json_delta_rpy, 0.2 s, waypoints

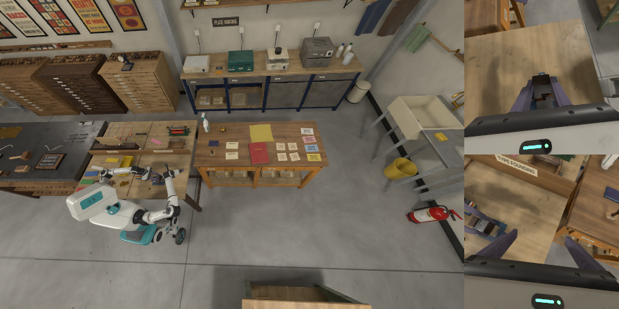R 508 -296 182, 47 22 -86, 42 -91 0, 128. L 448 -98 77, 9 -50 -86, -99 -17 -1, 44. Base. Camera -9 -1036 1601, 48 14 -86, 18 -98 -6

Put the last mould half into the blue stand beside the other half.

{"right": {"position": {"x": -0.3, "y": 0.1, "z": 0.2}}, "left": {"position": {"x": -0.7, "y": 3.8, "z": -0.5}, "rotation": {"roll": 0.0, "pitch": 0.2, "yaw": 0.0}, "grip": 0.25}}
